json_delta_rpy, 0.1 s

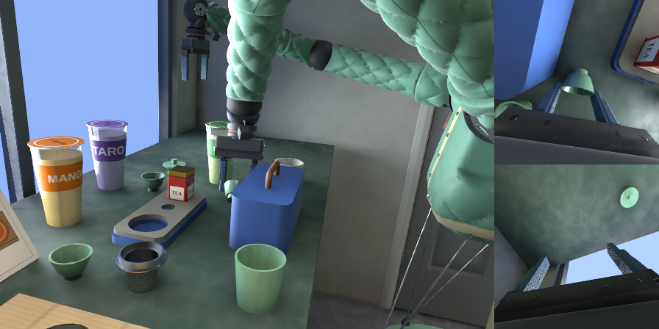R 939 -61 254, 0 0 -100, 0 100 0, 110. L 606 290 28, -5 20 -98, 97 24 0, 56. Camera 285 1015 327, 36 -89 -29, -92 -40 6

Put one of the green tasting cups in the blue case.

{"left": {"position": {"x": 0.2, "y": 0.1, "z": 6.6}, "grip": 0.46}}
